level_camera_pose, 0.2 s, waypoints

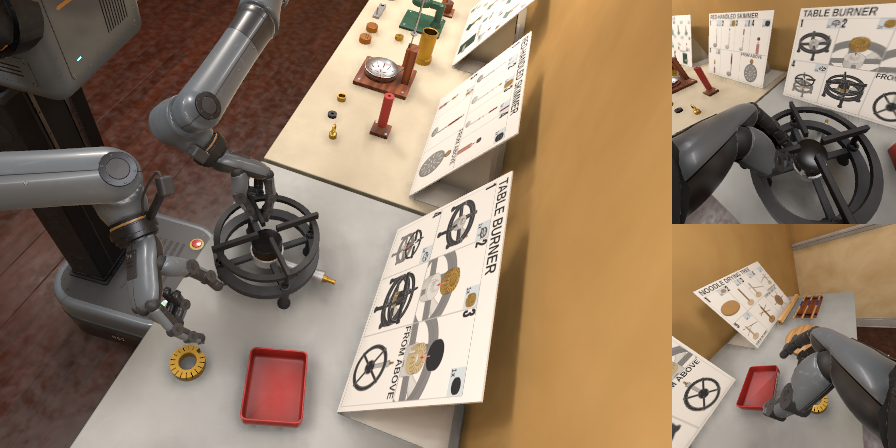R -123 620 298, 75 66 -10, -22 11 -97, 46, tips 17 3 124, 27 88 125, 6 44 75, -13 40 67. L -66 675 528, 20 85 -48, -87 -7 -48, 0, tips 16 -38 123, 24 -56 125, 6 -55 124, -14 -42 56. Camera 1571, 10 79 61, 99 -12 0
R469655324575566490478511403046t500500500i500500500m500500500r500500500 L483669382520585452413493452000t500500500i500500500m500500500r500500500

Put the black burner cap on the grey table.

R470655327575565490478511403047i500501500 L486662386521585452413494451000t506468484i498520491m500515491
